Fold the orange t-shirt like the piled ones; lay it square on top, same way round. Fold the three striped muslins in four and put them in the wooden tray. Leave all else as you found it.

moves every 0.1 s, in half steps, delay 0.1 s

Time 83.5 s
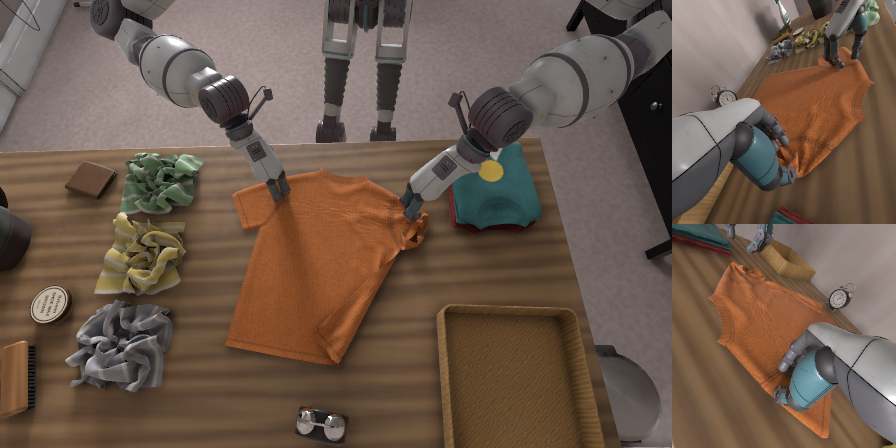C566 R447710371500600500550500413026t522535653i530583654m506581654e347660470 L535692348500600501579500561040t521472653i530412654m506412655e657636419

L446516498497480500500
L452524498497482500500
L463538495500486500500
L474546495500490500500
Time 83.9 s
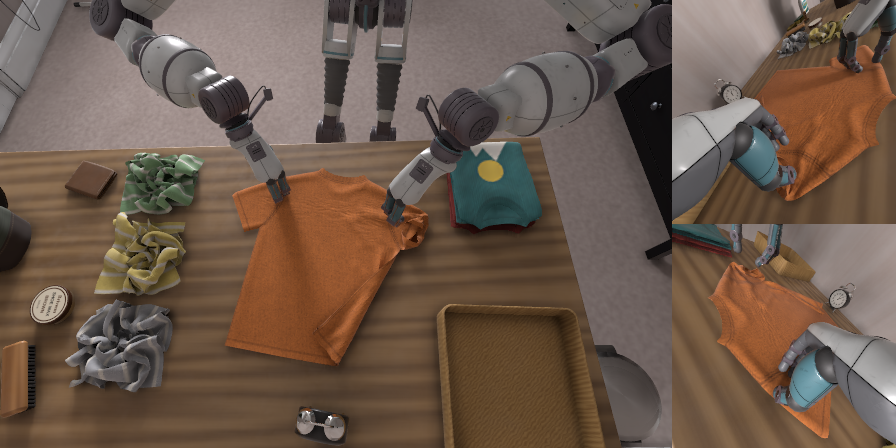C566 R447710371500600500550500413026t522535653i530583654m506581654e347660470 L525695348500600500570500572040t521472653i530412654m506412655e649649414

L484548493500494500500e482530499
L490544496499496499500e490520502
L493536496
L494526497500498500500
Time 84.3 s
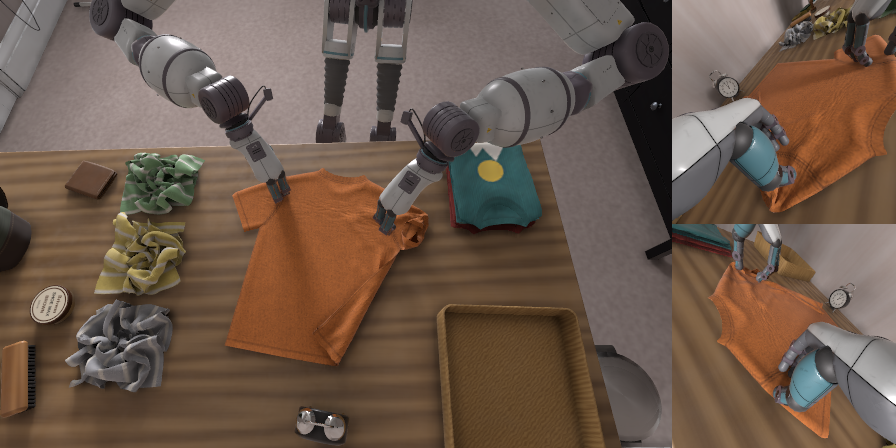C566 R447710371500600500550500413026t522535653i530583654m506581654e347660470 L521704347500600500565500576040t521472653i530412654m506412655e644656413

L499514499
hold
L500500500
hold
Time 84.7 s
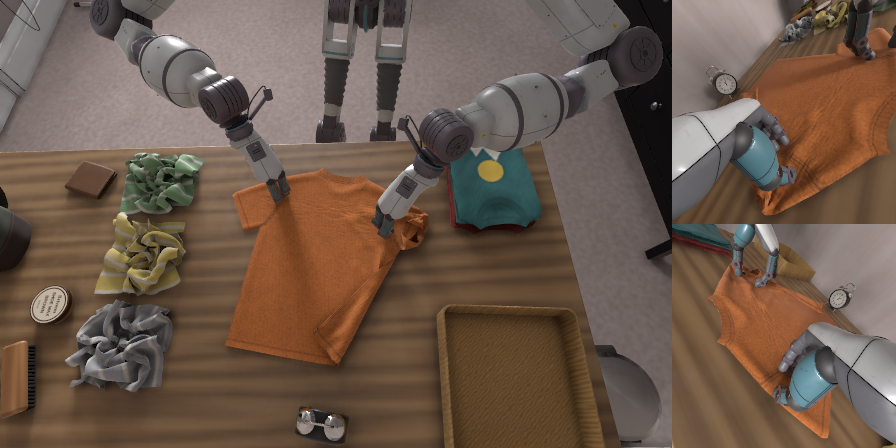C566 R447710371500600500550500413026t522535653i530583654m506581654e347660470 L521708346500600501565500576040t521472653i530412654m506412655e643658414

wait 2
L503502497
L508504494
L513504490497500500500
L518502487
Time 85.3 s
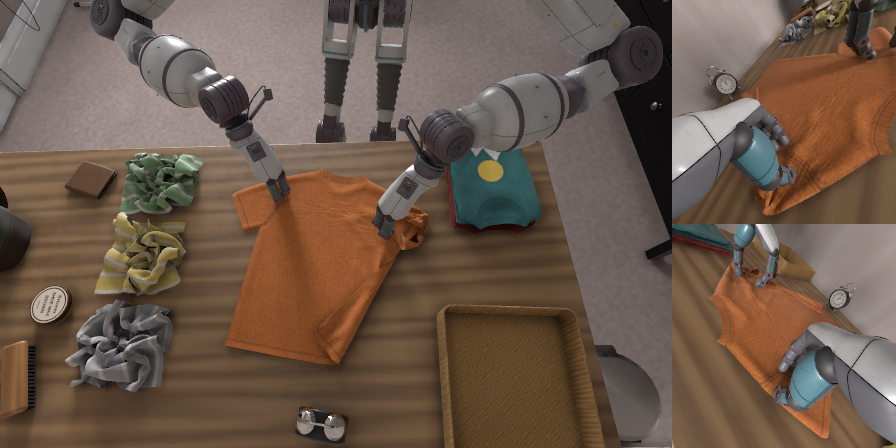C566 R447710371500600500550500413026t522535653i530583654m506581654e347660470 L521708346500600500565500576040t521472653i530412654m506412655e643658414

L521502484
L524500481
L522502480
L524500478
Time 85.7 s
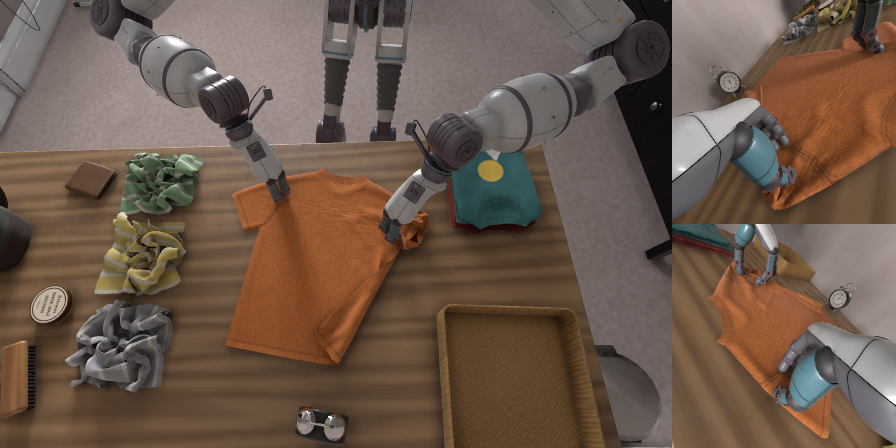C566 R447710371500600500550500413026t522535653i530583654m506581654e347660470 L525709343500600499565501576040t521472653i530412654m506412655e646655415

L522500480
L524498481
L524500481
L525500480
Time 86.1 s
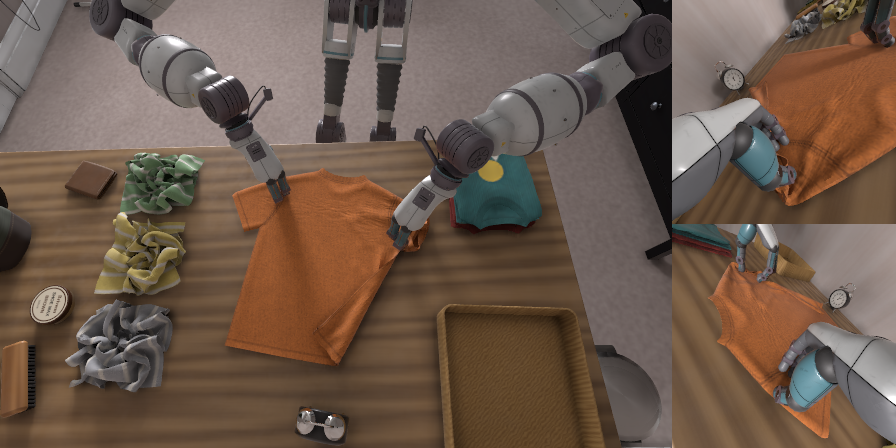C566 R447710371500600500550500413026t522535653i530583654m506581654e347660470 L529709339500600499565501576040t521472653i530412654m506412655e648653415

L524502478
L524502481
L524502481
L522500480
